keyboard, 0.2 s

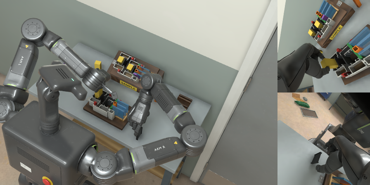R 86 1198 764, 0 100 0, -46 0 -89, 41, tips 14 8 124, 15 85 125, 7 44 74, -10 40 66, -22 39 59. L -106 1155 946, -31 94 17, -51 -1 -86, 13, tips 16 -26 124, 15 -64 125, 7 -45 63, -10 -42 56, -22 -42 51. Base. Camera 1277, 5 78 62, 100 -7 0

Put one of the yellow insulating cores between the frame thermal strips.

R> x1 L> w1 x13
